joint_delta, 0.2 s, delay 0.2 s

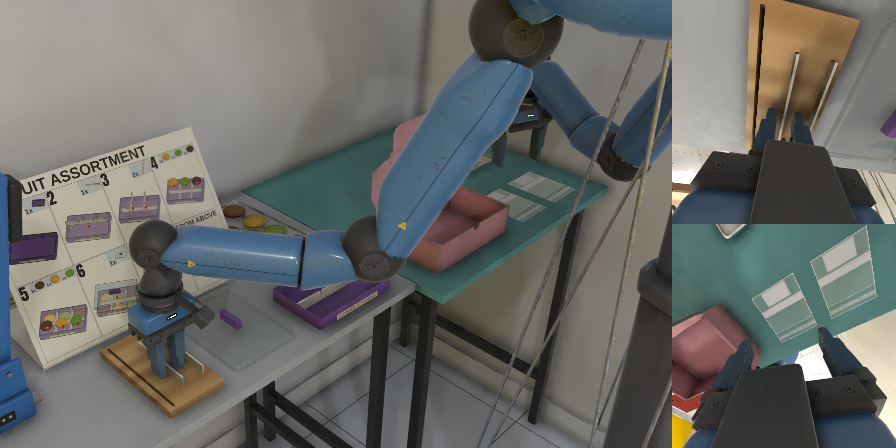R joints 3 21 92 0 -112 -3, 578 -239 127, 0 0 -100, 0 -100 0, 94. L joints 61 20 75 1 -94 -42, 337 637 29, 0 1 -100, 33 -94 0, 24. Torso joints 728. Base. Camera -625 843 849, 77 -40 -50, -45 -89 3

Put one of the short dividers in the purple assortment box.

L500501498500500499476 B500500500
